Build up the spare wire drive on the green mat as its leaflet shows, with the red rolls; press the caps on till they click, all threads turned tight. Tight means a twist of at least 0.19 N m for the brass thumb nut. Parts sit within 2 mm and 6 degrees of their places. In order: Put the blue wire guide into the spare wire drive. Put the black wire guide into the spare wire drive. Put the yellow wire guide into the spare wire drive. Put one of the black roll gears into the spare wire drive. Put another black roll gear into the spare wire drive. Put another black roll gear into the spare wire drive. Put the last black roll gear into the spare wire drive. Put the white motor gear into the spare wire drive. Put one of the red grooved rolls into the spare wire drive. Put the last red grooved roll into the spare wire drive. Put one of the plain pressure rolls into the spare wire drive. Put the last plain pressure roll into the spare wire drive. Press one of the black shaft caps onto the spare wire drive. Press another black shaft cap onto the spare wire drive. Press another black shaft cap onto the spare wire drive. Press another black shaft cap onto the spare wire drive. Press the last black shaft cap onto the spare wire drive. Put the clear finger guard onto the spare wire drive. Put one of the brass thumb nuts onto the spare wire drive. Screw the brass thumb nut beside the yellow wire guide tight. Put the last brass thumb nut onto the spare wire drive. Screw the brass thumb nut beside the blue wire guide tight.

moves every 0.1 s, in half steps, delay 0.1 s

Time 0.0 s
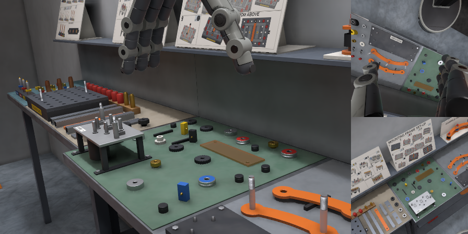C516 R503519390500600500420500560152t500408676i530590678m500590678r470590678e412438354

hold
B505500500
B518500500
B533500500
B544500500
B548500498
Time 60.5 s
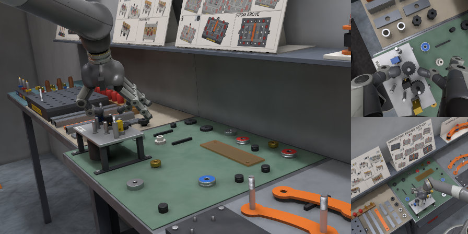C516 R449570517497592538600499509038t500468658i530609669m500529661r470608670e392474417

R500488500r500510492
R509478504501504498500i500511491r500509492
R523472512501512498500r500506495
R538476520503520500500i500504496
R553492526504526498500
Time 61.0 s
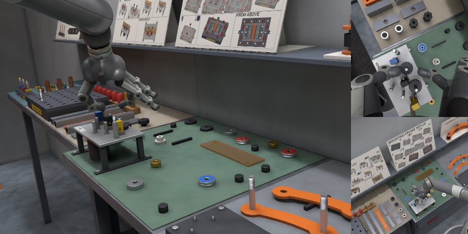C516 R451565518500592539600499504037t500469658i530621660m500529660r470623658e392474417

R563510529504528498500i500505496r500501499
R568522529505530496500
R572534527506532495500i500504497
R570542526506534495500i500501499
R573550526506534495500
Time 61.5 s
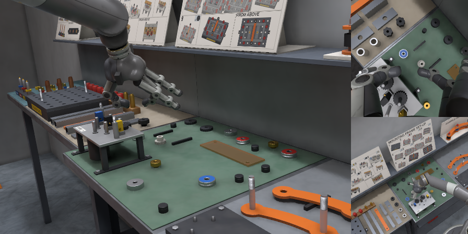C516 R469569525512591540597497477037t500469658i530625657m500529660r470624657e398477426

R571554525506532495500
R572554523506532495500
R574552524506532492500i500502498
R574550527504532491500
R573546528504532491500
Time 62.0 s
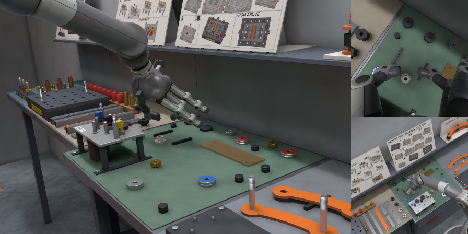C516 R489583532528588538586495449037t500469658i530623659m500529660r470625657e406484440

R571534532506532492500i500503497
R569522535505530489500
R563508536504526491500
R551498535503522492500
R537494527503518492500
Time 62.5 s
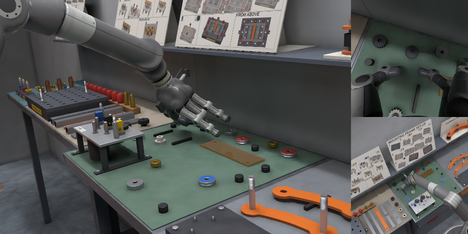C516 R509591541543585531567493426037t500469658i530622659m500529660r470625657e410497458

R523496519502510494500
R512498511501504496500
hold
hold
hold
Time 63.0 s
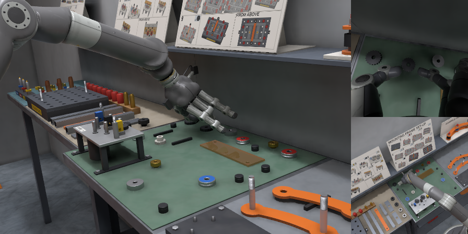C516 R515590545549582528560491421037t500469658i530622659m500529660r470625657e410502464

hold
hold
R502506501t500495500m500505500
R506514505
R513522509
R516526512
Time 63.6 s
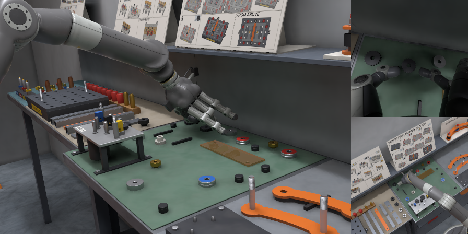C516 R516592546549582528560491421044t500465658i530622659m500533660r470625657e410503465

R514524508
R509514504
R503506502
hold
hold
Rt500502500i500502498m500496500
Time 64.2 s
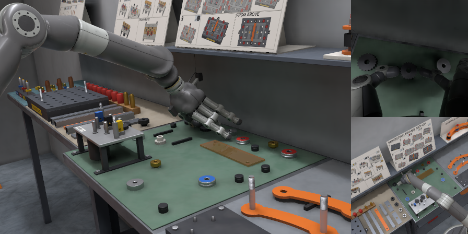C516 R519596547549582528560491421046t500464658i530622659m500534660r470625657e413507467

Rt500503500m500495500
Rm500495500
Rt500507500m500495500
Rm500495500
Rm500495500
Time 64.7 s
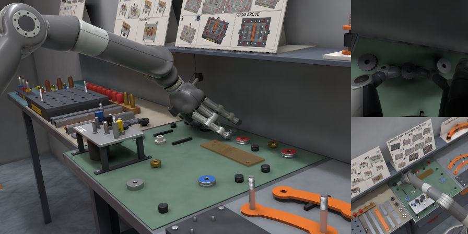C516 R518596547549582528560491421036t500468657i530621660m500528660r470625657e413507467

Rt500498500m500495500
Rt500501499i500502498m500495498r500498502
Rt500502499i500500499r500496504
R499500502t500505499i500499501m500495498r500494505
R499498502r500492506
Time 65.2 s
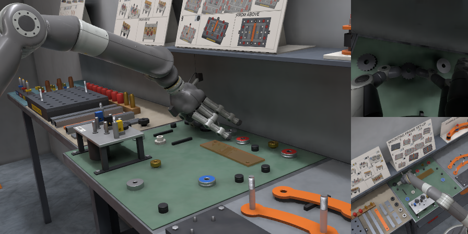C516 R519596547549582528560491421033t500469657i530619662m500525660r470623659e413507467

R499496502i500501499r500494505
R499492502i500499500m500494497r500493505
R496488499i500498501m500493497r500493505
R492484494500496500500t500505498i500495504m500491496r500493505
R477480484502490501500t500506498i500492506r500493505
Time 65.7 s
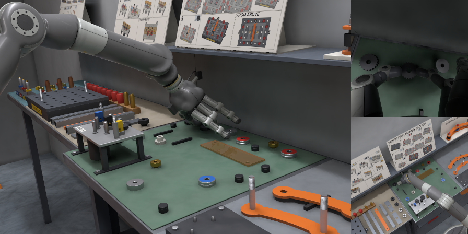C516 R518594547549582528561491421032t500470658i530617663m500525660r470614665e413506467

R460478473502484501500m500490496r500492505
R442478460500476503500t500507497i500492505m500489495r500492505
R431482455500472503500t500508497i500493504m500488495r500492505
R429480451500468503500i500494504m500487495r500492504
R425478453500468503500t500509496i500494503m500486494
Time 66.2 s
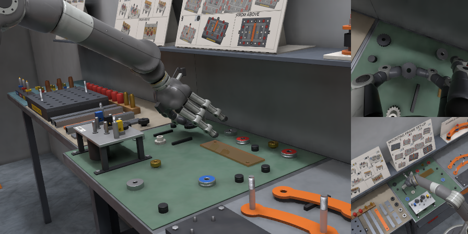C516 R504589538542582538575492435032t500470658i530606671m500525660r470603672e409493453

R425472453499468504500
R427466454499466504500t500510496m500485493
R432454458499466504500i500495502m500484492r500499501
R434444462499466504500r500498501
R436438466499466504500t500510495i500495502r500497501
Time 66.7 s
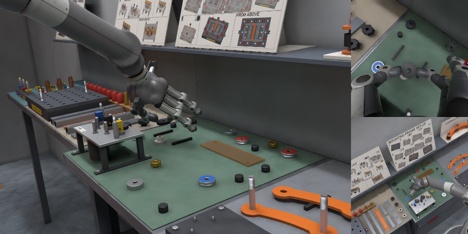C516 R484579526527583549592493461032t500470658i530599674m500525661r470598675e404480430

R440436464499466504500
R441440459498466506500
R440450454498466506500
R439464451498466506500
R440478447498468506500
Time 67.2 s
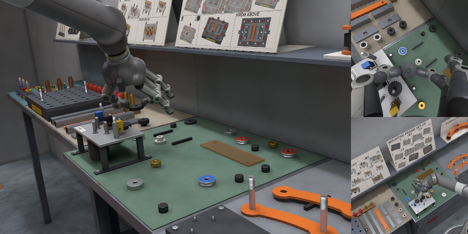C516 R466564515508584554600495492031t500470658i530595676m500525661r470595676e394474414

R441492442499468504500
R442500443498468503500
R451508452496472505500
R463514463496480505500
R479516475498488503500
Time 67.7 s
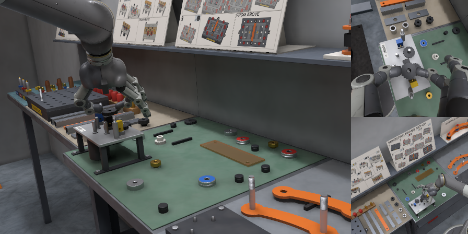C516 R450564500492584553598497520031t500470658i530595676m500525661r470595676e385472405

R491514486499492502500
R496510495
hold
R500500500499500502500
hold
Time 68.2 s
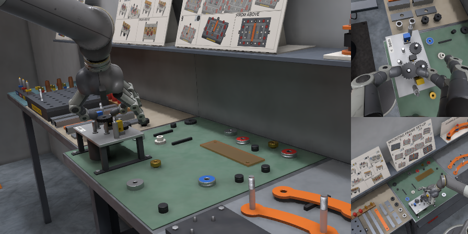C516 R448566498488584552597498524031t500470658i530595676m500525661r470595676e384472404

R500500500
hold
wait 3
R500502500
R502506501
R500510500
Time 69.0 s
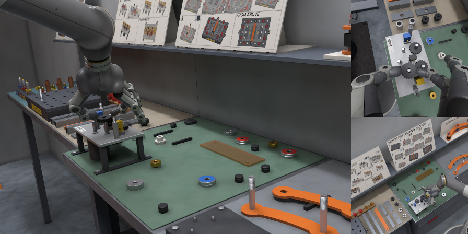C516 R448567498488585552597499524031t500470658i530595676m500525661r470595676e384472405

R500510500
R500510500
R500512500
R500510500
R500506500
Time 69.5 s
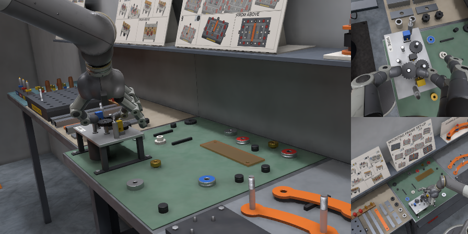C516 R448570498488585552597499524031t500470658i530595676m500525661r470595676e385472405

hold
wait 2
Rt500505498m500492497
Rt500499500m500499500
Rt500498500m500502500
Rt500497500m500503500
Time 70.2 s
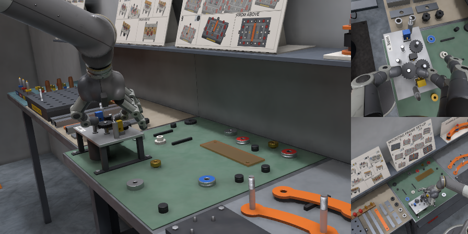C516 R448571498488585552597499524031t500470659i530595676m500525661r470595676e386472406

Ri500505498m500505500r500505498
Rt500499500i500515492r500515492
Ri500517491r500517491
Ri500516490m500500499r500519488
R500496500i500514490r500516489
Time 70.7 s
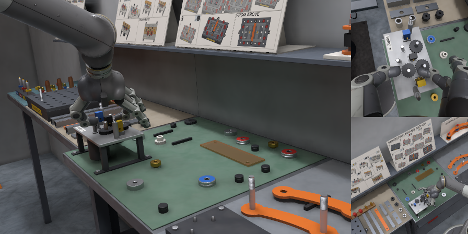C516 R448571498488585552597499524038t500468658i530608670m500529661r470607670e386472406

R502488501t500501500i500512491r500511491
R507476507500504500500r500506495
R517464517501510498500i500504496r500502498
R531462532501518498500
R545470550501526498500i500501499r500505496
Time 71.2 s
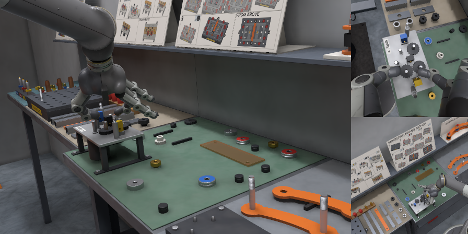C516 R450566500490584553598499521037t500468658i530624658m500529660r470621660e385472405

R553486560501530498500i500503497
R552500565502532497500i500503497r500502498
R549516568502534497500i500505496
R547532569502534497500
R543544571501534496500i500505496
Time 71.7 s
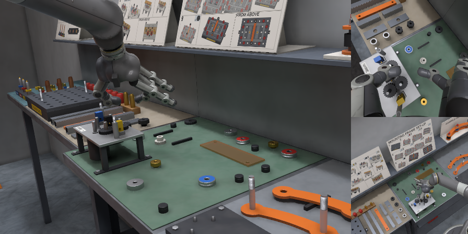C516 R464563515506584554600497493037t500469658i530620661m500529660r470624657e393474413

R538552570501536496500
R537556571502536497500
R539558573502534497500
R541556572501534496500
R543552573501534496500
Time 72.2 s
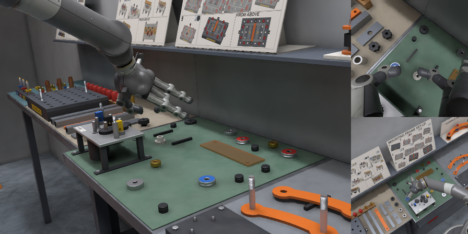C516 R476577535524584549592496461037t500469658i530625657m500529660r470624657e403480430

R546544573501534496500
R553536570499534494500
R557526571499534494500
R560518571499532494500
R559512562499528494500
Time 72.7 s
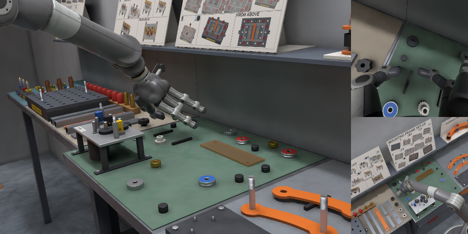C516 R490588554539584538575494434037t500469658i530625657m500529660r470624657e405494457

R550508551499524494500
R536504539501518496500
R522504524501510496500
R515504511501506496500
hold
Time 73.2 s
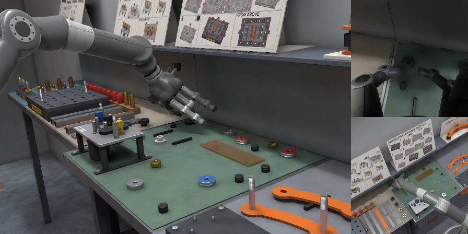C516 R502590566548583528561491421037t500469658i530625657m500529660r470624657e407510473

hold
hold
hold
hold
R503504502t500495499m500505500
R508510506499498502500
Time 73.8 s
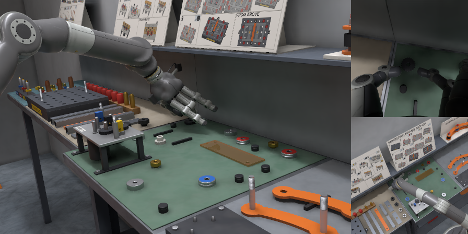C516 R503590567550582528560491420037t500469658i530625657m500529660r470624657e407511474

R513522509t500496500
R516526512
R513524509
R508516506
R503506502
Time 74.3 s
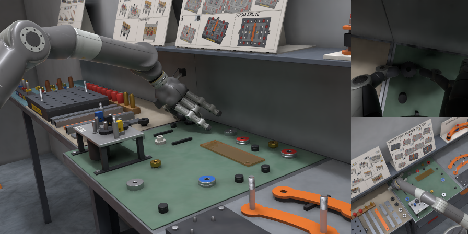C516 R506595569549583527560491421046t500464658i530625657m500534660r470624657e411516476

R502502501
hold
Rt500499500
Rt500502500m500496500
Rt500503500m500495500
Rm500495500
Rt500506500m500495500
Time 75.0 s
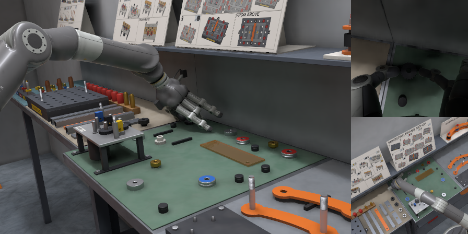C516 R507596570549583528561491421042t500465657i530625657m500531660r470624657e411517476

Rt500506500m500495500
Rm500495500
Rt500499500m500495500
Rt500500499i500499501m500497499
Rt500502499i500496503m500496498r500496503
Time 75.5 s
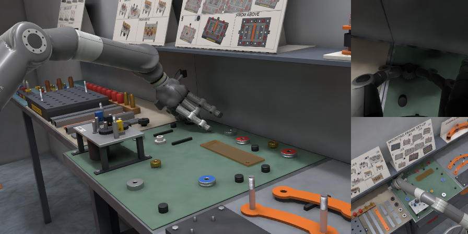C516 R507596570549583528560491421032t500470658i530625657m500525660r470624657e411517476

R500500500t500504499i500495504m500495498r500494505
R499498502i500495504r500493506
R499494502t500504499i500494505r500494505
R499492502t500505499i500493505m500494498r500493505
R498486499i500493505m500493497r500494504
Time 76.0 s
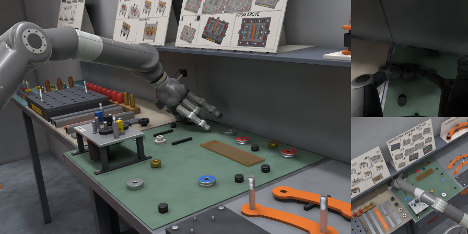C516 R507595569549583528560491421032t500470658i530618663m500525660r470618662e411517476

R496480492501498498500t500506498i500494504m500492497r500493505
R487476473500492500500i500492505m500491496r500492505
R477474454500484500500t500505498i500492505m500492497r500492505
R468476432502478501500i500492505r500492505
R457484417500472503500t500506498i500492505m500490496r500492505
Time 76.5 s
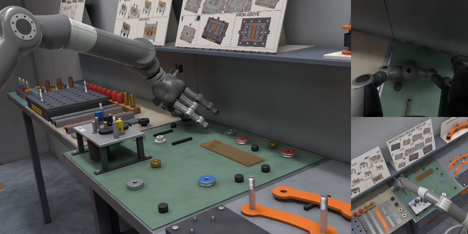C516 R503590562547582532567491426031t500470658i530606670m500525660r470607670e409508470

R447484412499468502500t500507497i500492504m500488495r500492504
R440482417499466502500t500508496i500493503m500487494r500493504
R436472424500466503500t500509496i500495502m500486493r500494503
R435464433499464504500t500510496m500485493
R434454442498464503500m500484493
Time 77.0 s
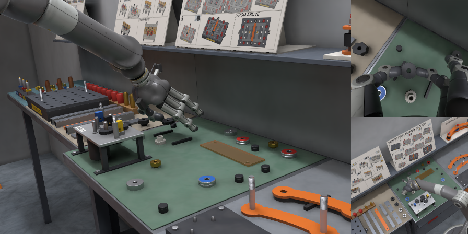C516 R487584540534582545586491450031t500470658i530596675m500525660r470596676e406486443

R430450449498464503500t500511495
R429448455499464504500i500499501
R429446461498464506500
R430450464498464506500
R430456467498464506500
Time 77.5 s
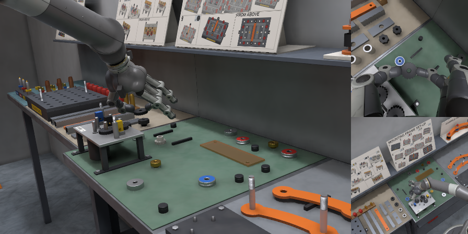C516 R467571527516583553598492482031t500470658i530595676m500525661r470595676e399476421

R433464463498466506500
R433472463498466506500
R434482462497466508500
R438490463497466508500
R447502467498470506500
